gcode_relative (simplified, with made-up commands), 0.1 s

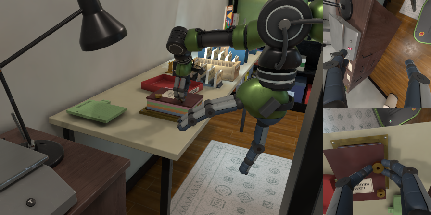R 292 -369 901, 0 0 -100, 37 93 0, 18, tips 0 -18 144, 12 18 146, -12 16 146. L 232 219 1027, 59 -1 -81, -81 0 -59, 126, tips 0 75 145, 12 -74 147, -12 -74 147. Base. Camera 306 674 1286, 6 -92 -39, -100 -8 3

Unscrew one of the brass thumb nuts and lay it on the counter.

T1 G91 G1 X0.3 Y0.7 Z3.7 A0.0 B0.0 C0.0 S3.2
